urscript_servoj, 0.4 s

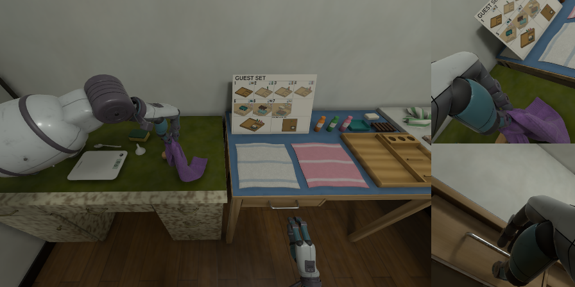R joints 6 45 -38 96 -120 -72 148, 465 -311 657, 97 1 -24, 24 0 97, 26, tips 21 35 153, 30 81 154, 5 81 154. L joints 83 58 -57 125 56 -67 32, 659 155 972, 6 -3 -100, -86 51 -7, 0, tips 19 -45 154, 30 -63 155, 6 -64 155. Torso joints 438. Base. Head 0 46. Camera 216 0 1394, 70 0 -72, 0 -100 0
servoj([0.1002, 0.7899, -0.6712, 1.6733, -2.0874, -1.2648, 2.5885]) # right
rq_move(199) # right
set_thumb([0.021, 0.035, 0.153]) # right
set_index([0.030, 0.081, 0.154]) # right
set_middle([0.005, 0.081, 0.154]) # right
servoj([1.4538, 1.0068, -0.9979, 2.1831, 0.9831, -1.1729, 0.5572]) # left
rq_move(255) # left
set_thumb([0.019, -0.045, 0.154]) # left
set_index([0.030, -0.063, 0.155]) # left
set_middle([0.006, -0.064, 0.155]) # left
set_torso([0.438])
set_base([0.000, 0.000, 0.0000])
set_head([-0.0015, 0.7998])

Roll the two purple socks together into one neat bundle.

servoj([0.1001, 0.7890, -0.6709, 1.6731, -2.0873, -1.2654, 2.5874]) # right
set_thumb([0.022, 0.035, 0.153]) # right
set_index([0.030, 0.082, 0.154]) # right
set_middle([0.006, 0.082, 0.155]) # right
servoj([1.3343, 1.1515, -1.0037, 2.1226, 1.1119, -0.9322, 0.2672]) # left
set_thumb([0.024, -0.073, 0.143]) # left
set_index([0.028, -0.043, 0.146]) # left
set_middle([0.007, -0.054, 0.150]) # left
set_base([0.000, 0.000, -0.0001])
